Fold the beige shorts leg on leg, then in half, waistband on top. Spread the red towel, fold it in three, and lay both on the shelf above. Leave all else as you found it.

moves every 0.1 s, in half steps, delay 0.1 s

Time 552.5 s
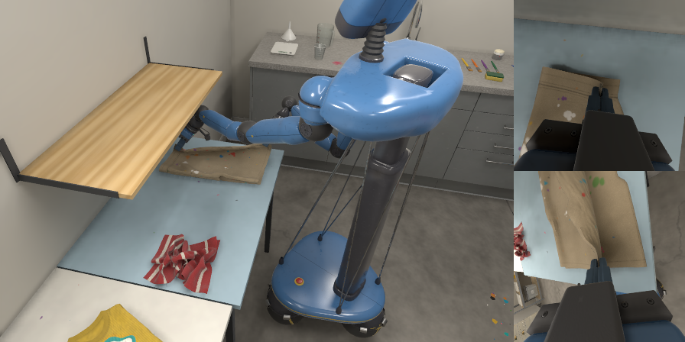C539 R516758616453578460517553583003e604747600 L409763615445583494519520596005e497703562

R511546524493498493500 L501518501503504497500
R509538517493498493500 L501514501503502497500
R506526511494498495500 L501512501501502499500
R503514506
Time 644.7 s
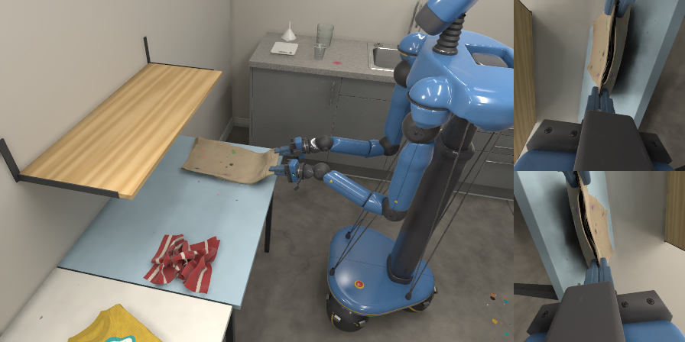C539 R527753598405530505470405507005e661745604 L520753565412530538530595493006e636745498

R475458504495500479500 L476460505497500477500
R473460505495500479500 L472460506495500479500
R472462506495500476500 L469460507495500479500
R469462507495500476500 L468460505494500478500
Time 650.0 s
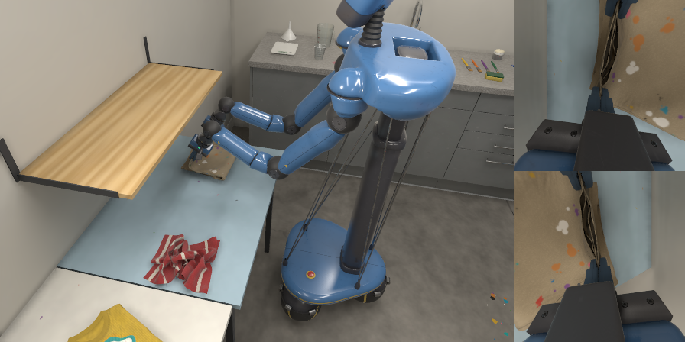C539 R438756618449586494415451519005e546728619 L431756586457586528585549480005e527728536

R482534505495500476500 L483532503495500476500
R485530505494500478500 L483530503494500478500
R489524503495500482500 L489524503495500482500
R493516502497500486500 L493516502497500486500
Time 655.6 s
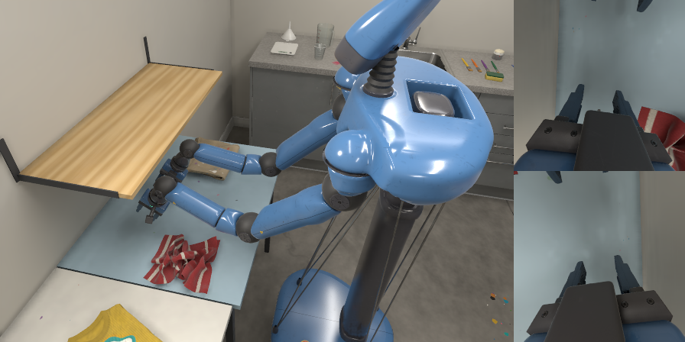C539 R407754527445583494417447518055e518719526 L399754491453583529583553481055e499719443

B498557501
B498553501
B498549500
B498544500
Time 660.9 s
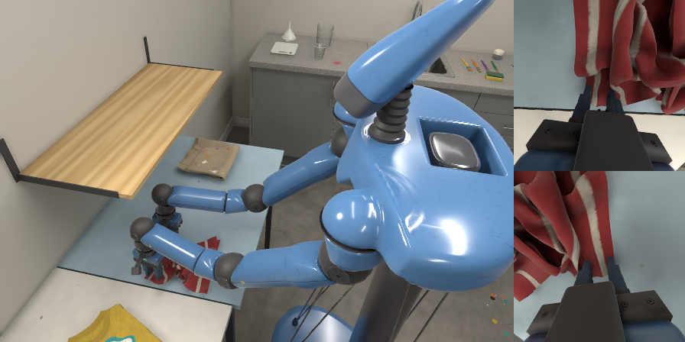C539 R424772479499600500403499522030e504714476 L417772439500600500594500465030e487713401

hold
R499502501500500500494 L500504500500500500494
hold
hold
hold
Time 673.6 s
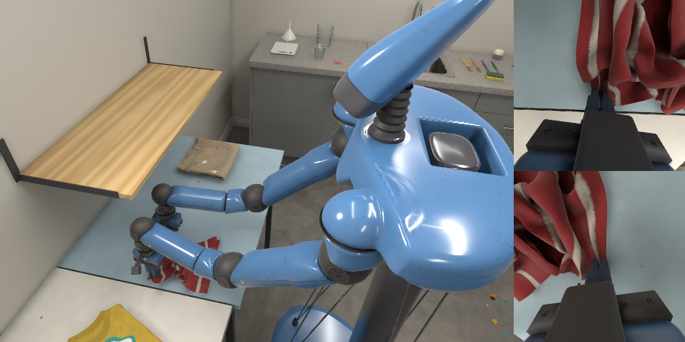C539 R424772479500600500403500522002e504714476 L417772439500600500593500464007e487712401

R508464500505500518500 L507466498505488518495
R516454498505500524500 L511454497505486524500
R520450499505500527500 L517450497508486527500
R521448501506500528500 L518450495508488527500
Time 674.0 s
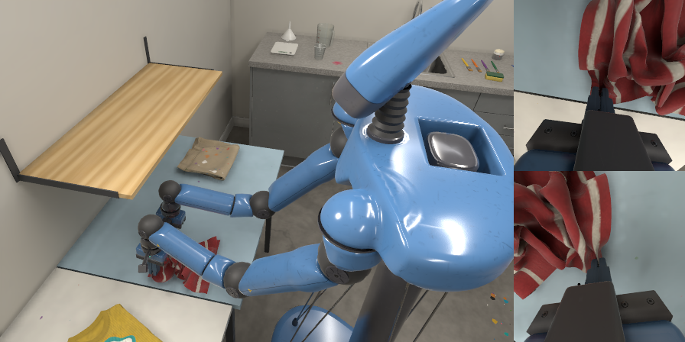C539 R425766479487599503403486522002e512722475 L418766439486599503595514473005e495721398

R527448501508500527500 L521450492508492527500
R531450502508500527500 L525448491508498527500
R537448502506498528500 L531448488505500527500
R541446503506500528500 L534446485504500528500
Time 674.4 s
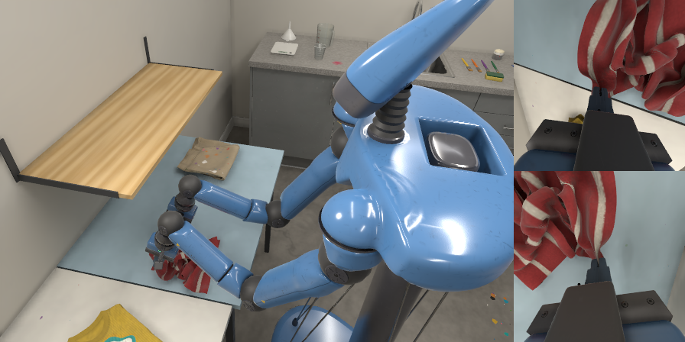C539 R431754479466594508409465521002e525732474 L423754437466594508591535480002e506730394

R541446503506500528500 L534446485506500528500
R540446505506500528500 L534446485506500528500
R536446506506500528500 L529446486506500528500
R533446506506500528500 L527448489506500528500
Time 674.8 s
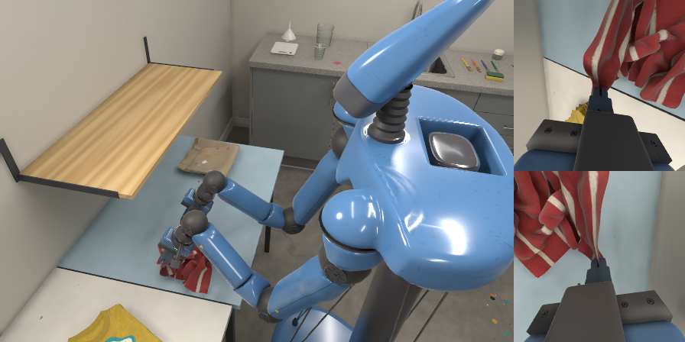C539 R441742480446583512419445518002e538738473 L430742434446584512582555482002e517737389

R530446506508500529500 L524448489505500530500
R527448506507500531500 L522446491507500531500
R524448506507500531500 L522446491507500531500
R521448506506500528500 L520450491506500528500
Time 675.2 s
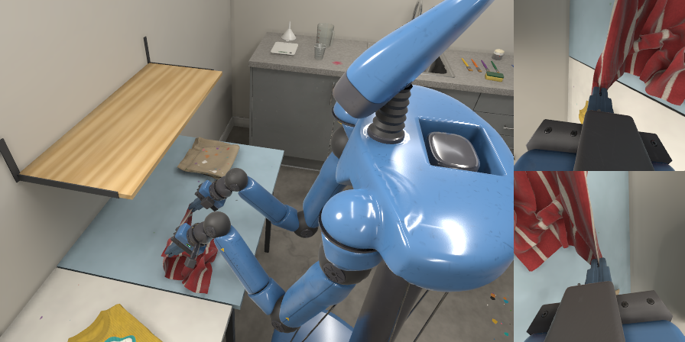C539 R447730481429569516433427515002e550742473 L436730431429569516567573485002e527741385

R517458505505500524500 L515458492505500524500
R511470505505502518500 L510470493503498517500
R506484505 L503486494502498510500
hold
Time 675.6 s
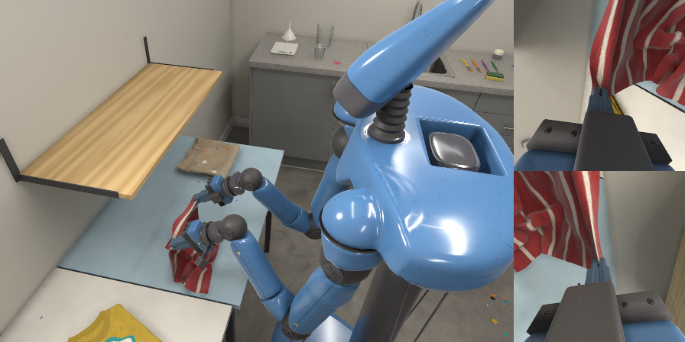C539 R451721481418554518448416512002e558744473 L440721430418554519553584488002e533743381

hold
L497502497
hold
hold
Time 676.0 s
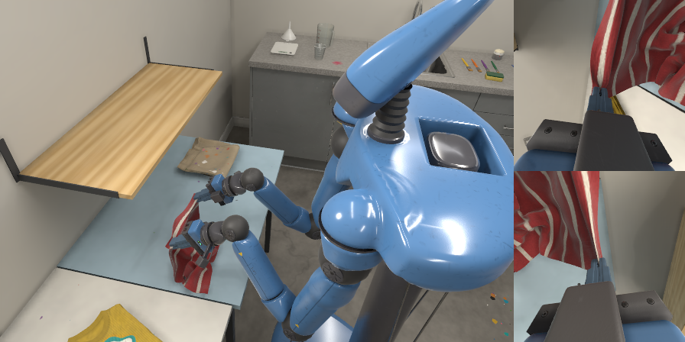C539 R452720482417553518448415512002e558744473 L440720430417552520551585489002e534743380

hold
R500492500502500504500 L497492497500498503500
R499482499502500507500 L497482500500498506500
R498478496503502508500 L499480501500498508500
R498480496503502508500 L500480503500498508500
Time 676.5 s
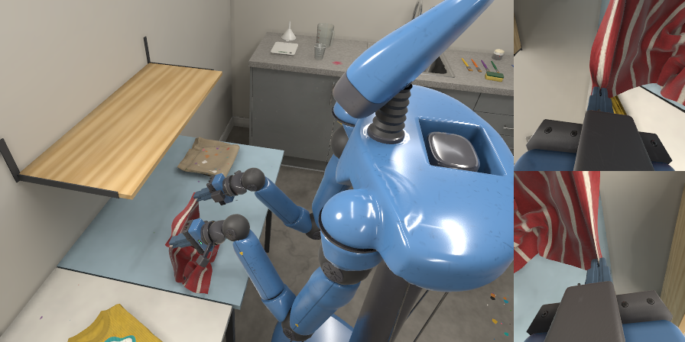C539 R452718481416550518451414511002e559744473 L440718430416550520549586489002e534743381

R498488496
R499496499 L499496501
hold
hold
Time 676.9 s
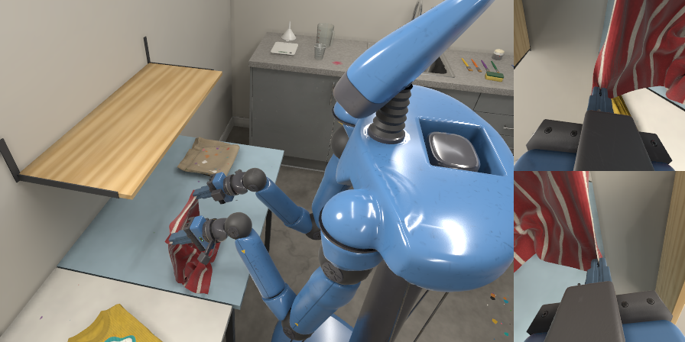C539 R451715480414547520454412510002e558744472 L440715431414547519546588490002e534743381

hold
hold
hold
L503500500
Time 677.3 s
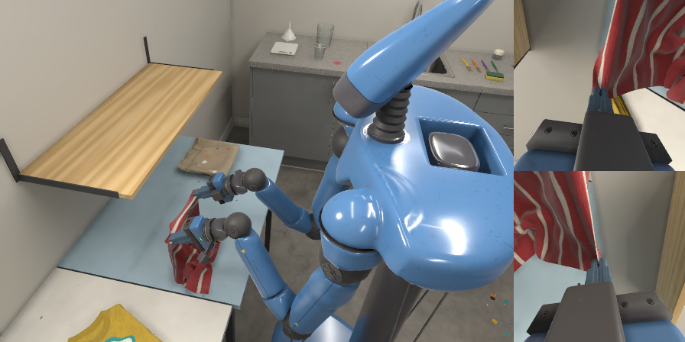C539 R451715481414547520454412510002e558744472 L440715431414547519546588490002e534743381

hold
hold
hold
B499499500
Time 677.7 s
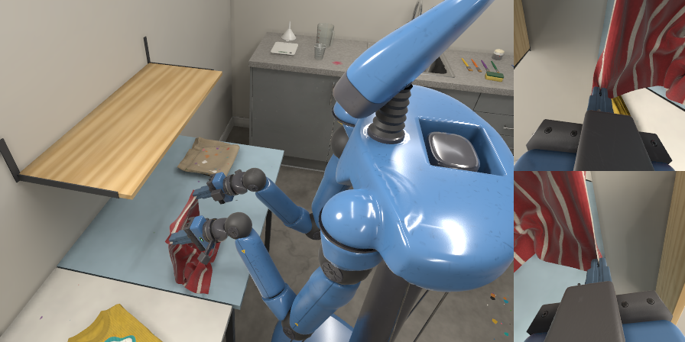C539 R451715481414547520454412510002e558744472 L440715431414547519546588490002e534743381

B495497500
B488493500
B480489500
L507494501500500503500 B472485500
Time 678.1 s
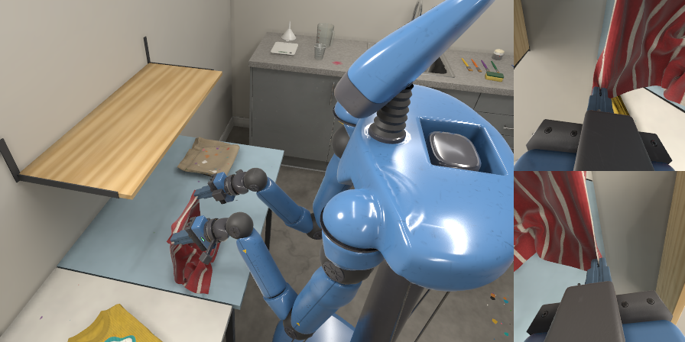C539 R453716481414547520454412510002e561744473 L442716431414548519547588490002e537743382

L507494501 B465481500
B460478500
B455475500
B452473500
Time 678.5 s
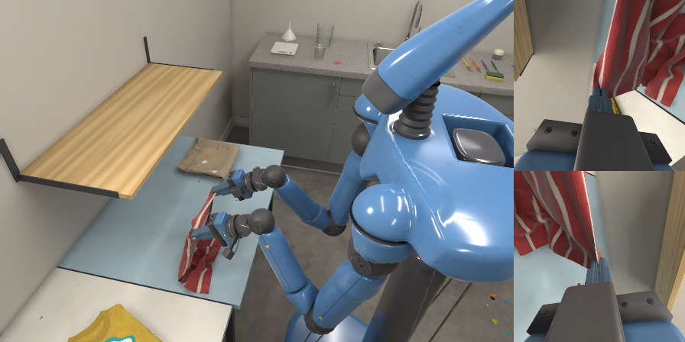C539 R470715486414547520454412510002e577744478 L459715436414547519546588490002e553743386

B449472500
B448472500
B448472500
B449472500
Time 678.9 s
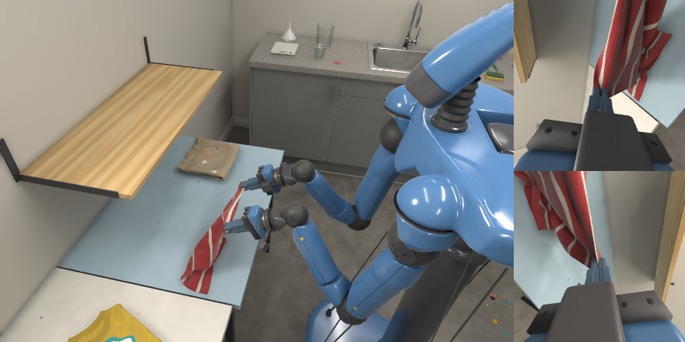C539 R495715493414547520454412510002e602744485 L484715443414547519546588490002e578743393

B452474499
B456476499
B461478500
B466481501
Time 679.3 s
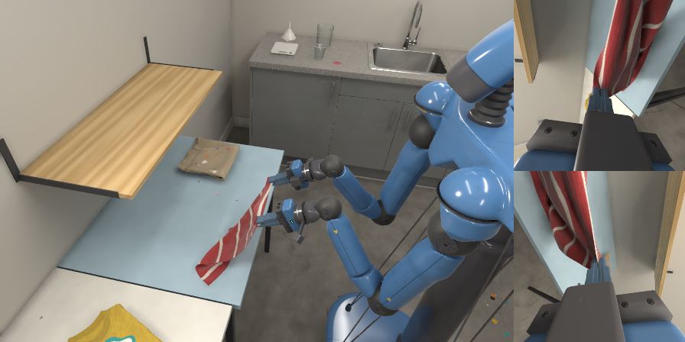C539 R519715500414547520454412510002e626744492 L508715450414547519545588489002e601743400

B472485500
B480489500
B488493500
B495498500
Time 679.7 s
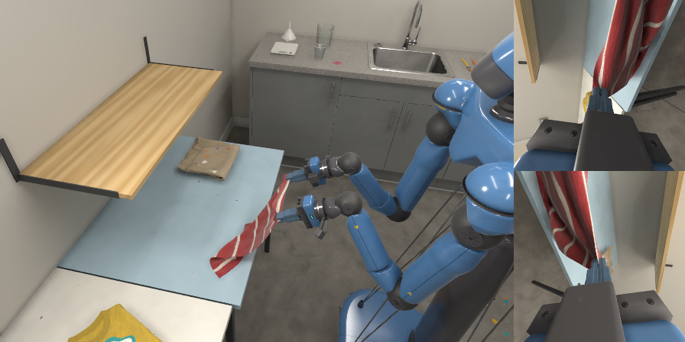C539 R533715504414547520454412510002e640744496 L522715454414546519545589490002e616743404

hold
hold
hold
hold
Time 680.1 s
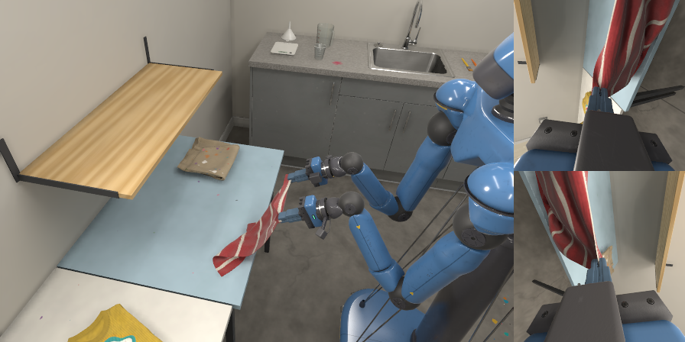C539 R534715504414547520454412510002e641744496 L523716454414547519546588490002e617743404

hold
hold
hold
hold
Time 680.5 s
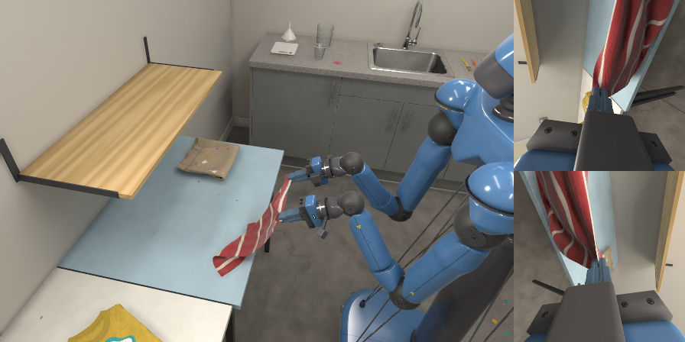C539 R534715504414547520454412510002e641744496 L523715454414547519546588490002e617743404

R500498500
R500492500e500492500 L500492500e500494500
R500482500e500482500 L500482500e500482500
R500472500e501472501 L500472500e500472500
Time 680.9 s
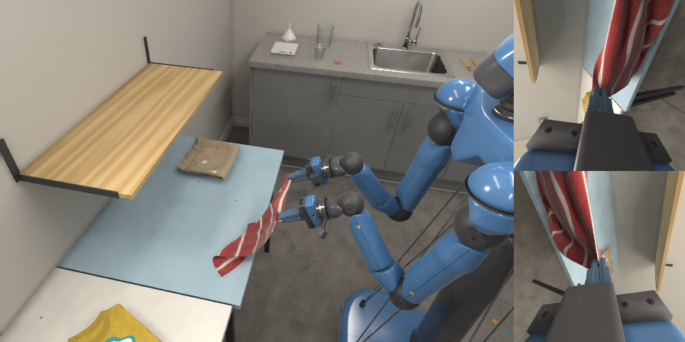C539 R534715504414547520454412510002e641743496 L523715454414547519546588490002e617742405

R501464499e500464500 L501464499e500464500
R503456500e497460500 L501454499e497460503
R501450501e493458499 L500450500e495458506
R500452500e493458499 L501452501e496458504
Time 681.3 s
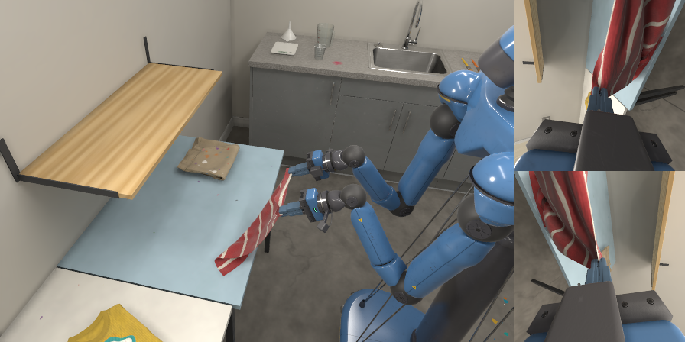C539 R534707504414547520454412510002e640736496 L523707454414547519546588490002e616735405

R500458500e497460500 L500458500e500460500
R500460500e500460500 L500462500e500460500
R500458500e500460500 L500460500e500460500
R500460500e503460500 L501462499e501460499
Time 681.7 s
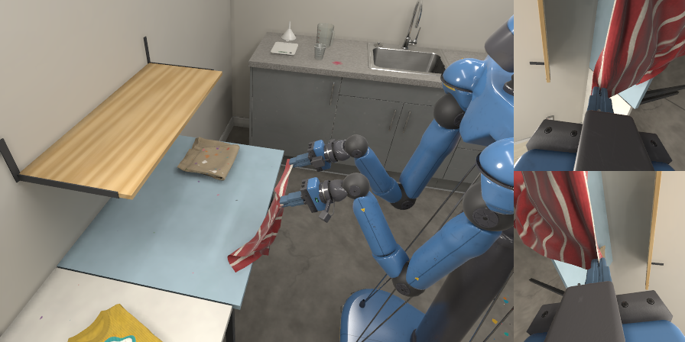C539 R534697504414547520454412510002e639727496 L523697454414547519546588490002e616726406

R500460500e503460500 L501460499e501460499
R500458500e500460500 L500458500e500460500
R500460500e500460500 L500460500e500460500
R500460500e500460500 L500460500e500460500
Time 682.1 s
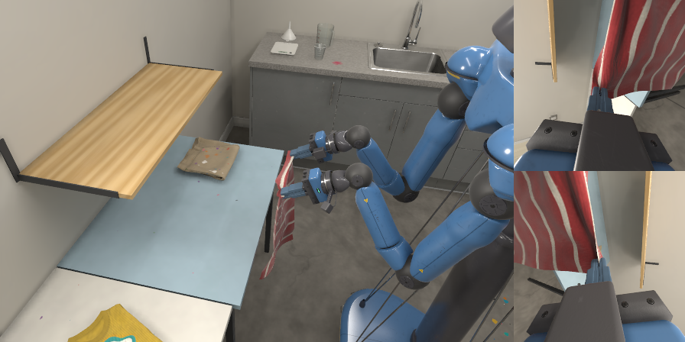C539 R534688504414547520454412510002e639718496 L523688454414547519546588490002e616717406

R503462500e503460500 L500462500e501460499
R503462500e503460500 L500462500e501460499
R500460500e501460501 L501462499e501460499
R500458500e500460500 L501458499e500460500
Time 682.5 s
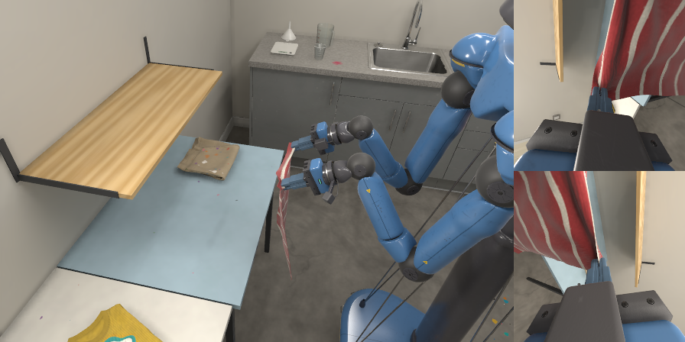C539 R534679504414547520454412510002e640709496 L523679454414547519546588490002e616708405

R500458500e500460500 L500458500e499460501
R500460500e500460500 L500460500e500460500
R500462500e503460500 L500462500e501460499
R500462500e503460500 L500460500e501460499
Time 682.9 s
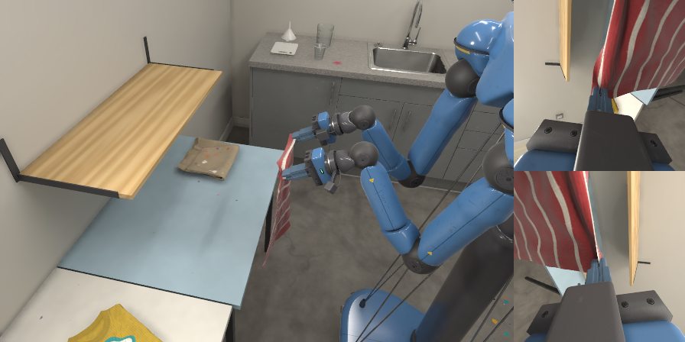C539 R534670504414547520454412510002e639700496 L523670454414547519546588490002e616699405

R500464500e506460500 L500464500e503460497
R501472501e510464501 L501472499e508464494
R503484500e508476500 L501484499e505478494
R501494499e503492500 Le501492499
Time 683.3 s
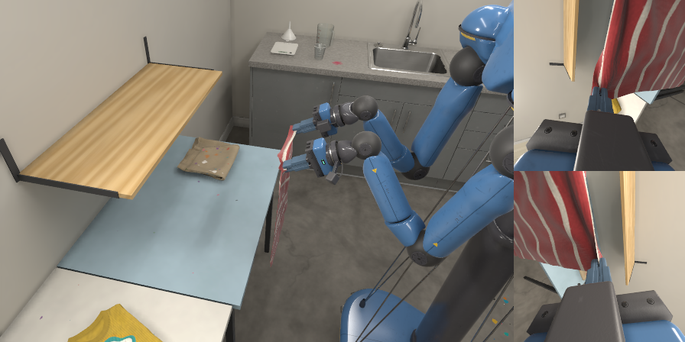C539 R534662504414547520454412510002e641691496 L523662454414547519546588490002e617690405

hold
hold
hold
hold
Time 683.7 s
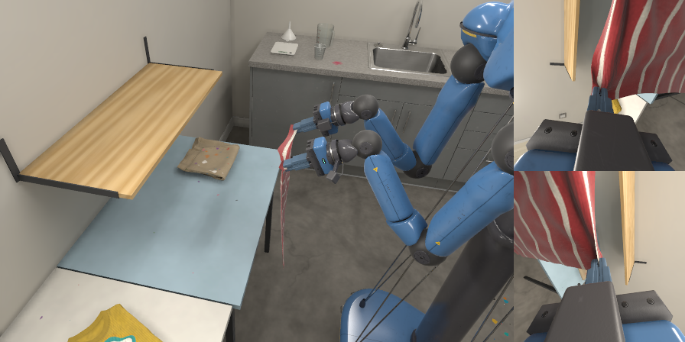C539 R534662504414547520454412510002e641690496 L523662454414547519546588490002e617689404

hold
hold
hold
L500498500
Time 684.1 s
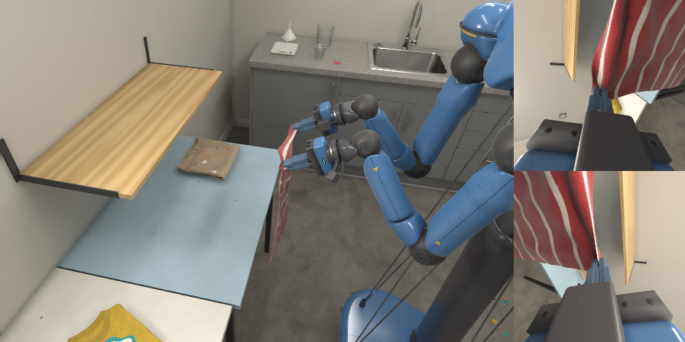C539 R534662504414547520454412510002e641690496 L523662454414547519546588490002e617689404

hold
hold
hold
hold
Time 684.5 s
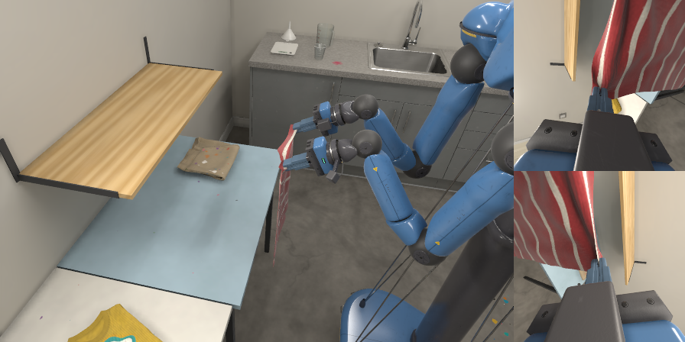C539 R534662504414547520454412510002e641690496 L523662454414547519546588490002e617689404

hold
hold
hold
hold
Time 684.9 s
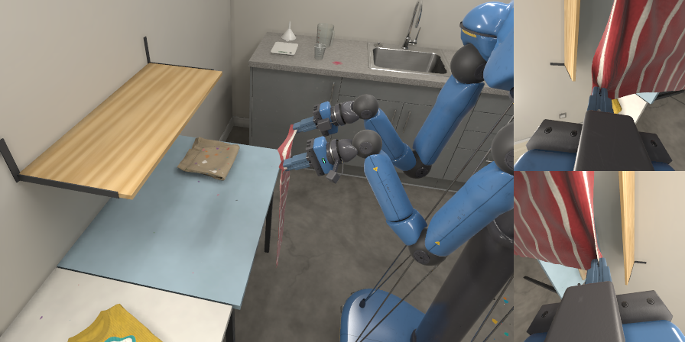C539 R534662504414547520454412510002e641690496 L523662454414547519546588490002e617689404

hold
hold
hold
hold
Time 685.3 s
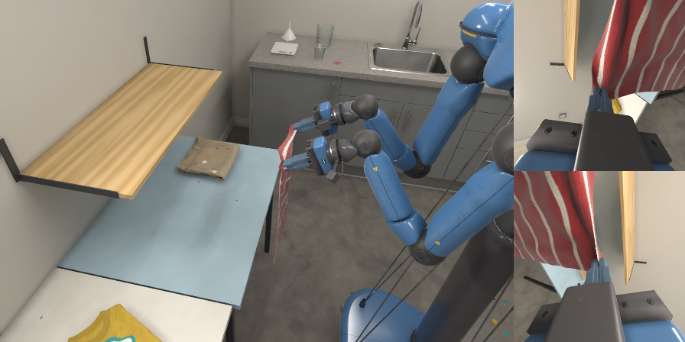C539 R534662504414547520454412510002e641690496 L523662454414547519546588490002e617689404

hold
hold
hold
hold
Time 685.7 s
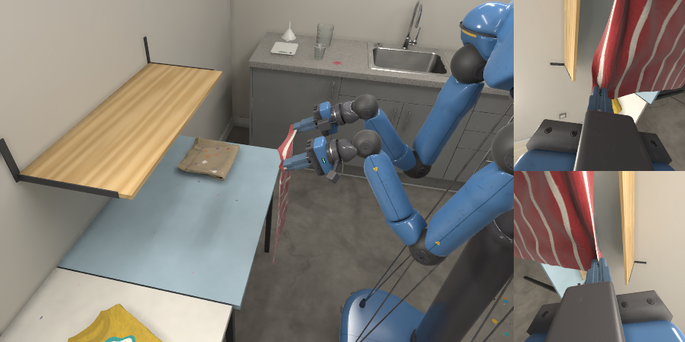C539 R534662504414547520454412510002e641690496 L523662454414547519546588490002e617689404

hold
hold
hold
hold
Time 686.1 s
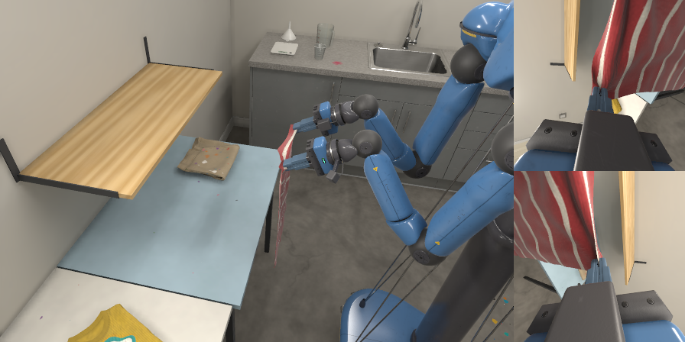C539 R534662504414547520454412510002e641690496 L523662454414547519546588490002e617689404

hold
hold
R500502500 L500502500
R500508500e500510500 L500510500e500510500
R500520500e497522500 L500520500e499522501
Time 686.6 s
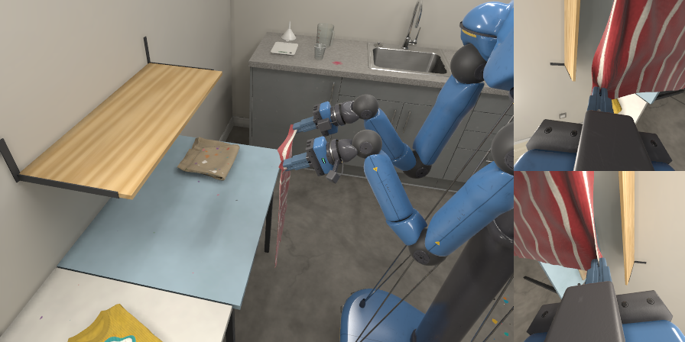C539 R534662504414547520454412510002e641690496 L523662454414547519546588490002e617689404

R500530500e497532500 L500530500e499532501
R500538500e500538500 L500538500e500538500
R500546500e506542500 L500546500e504542496
R501552501e510542501 L500550500e505542494
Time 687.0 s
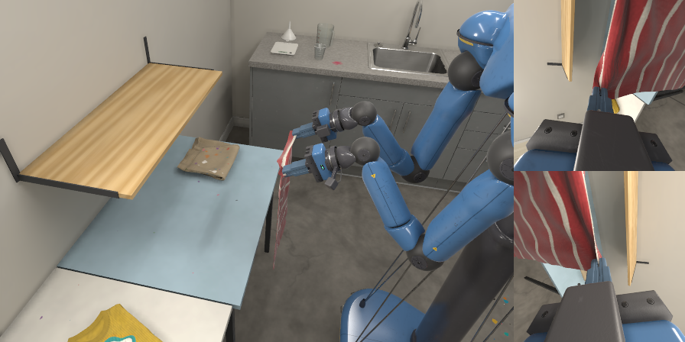C539 R534669504414547520454412510002e641697496 L523669454414547519546588490002e617696404

R501546501e506542500 L503546500e504542496
R500538500e500540500 L503540500e500542500
R500538500e497540500 L500538500e499540501
R500540500e500540500 L499540499e500540500
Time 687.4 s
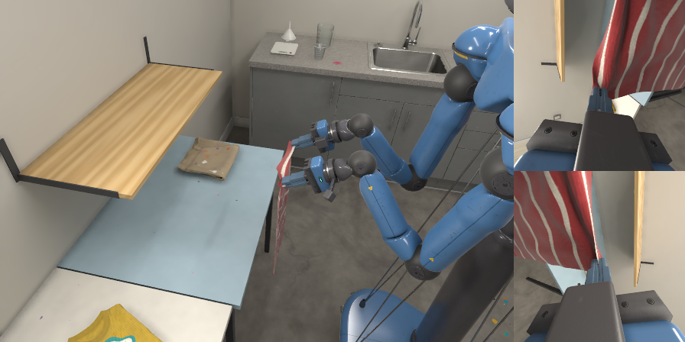C539 R534679504414547520454412510002e642706496 L523679454414547519546588490002e618705404

R500540500e501540501 L500540500e501540499
R501538499e500540500 L500538500e500540500
R501538499e500540500 L501538499e500540500
R500538500e497540500 L501538499e499540501
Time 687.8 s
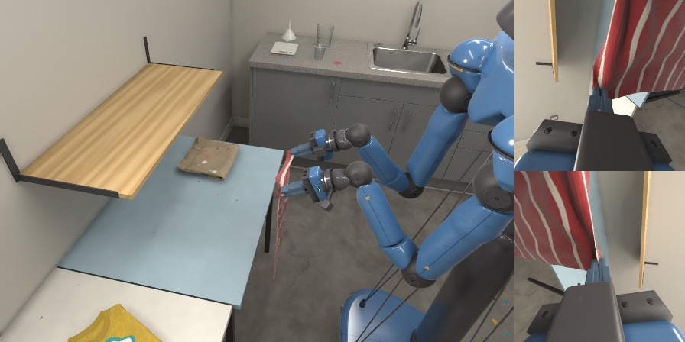C539 R534688504414547520454412510002e643715496 L523688454414547519546588490002e618714404

R500538500e497540500 L500538500e499540501
R500540500e500540500 L500538500e500540500
R500540500e500540500 L500540500e500540500
R501538501e500540500 L500538500e499540501
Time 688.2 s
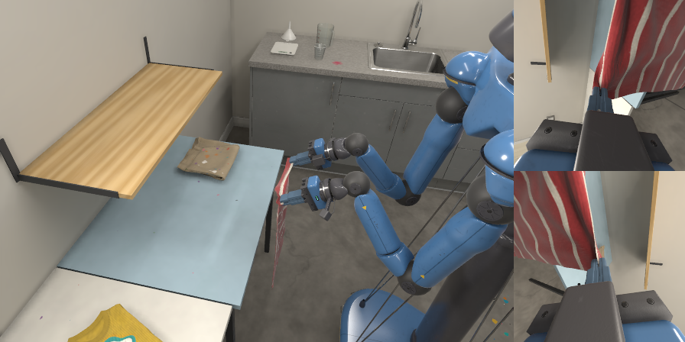C539 R534697504414547520454412510002e642724496 L523697454414547519546588490002e618723404

R501538501e500540500 L500538500e500540500
R500538500e500540500 L500538500e500540500
R500538500e500540500 L500540500e500540500
R500538500e499540499 L500538500e500540500
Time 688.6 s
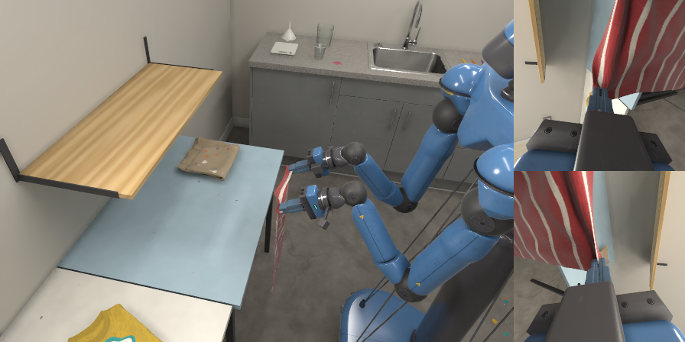C539 R534706504414547520454412510002e642733496 L523706454414547519546588490002e618732404

R500536500e497540500 L501536499e499540501
R501528499e490540499 L501528499e495538506
R501518499e490530499 L500520500e495528506
R500510500e497514500 Le497512503
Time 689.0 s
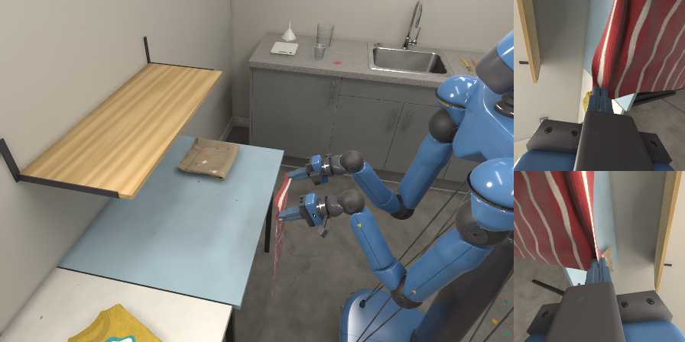C539 R534714504414547520454412510002e641742496 L523714454414547519546588490002e617741404

hold
hold
hold
hold
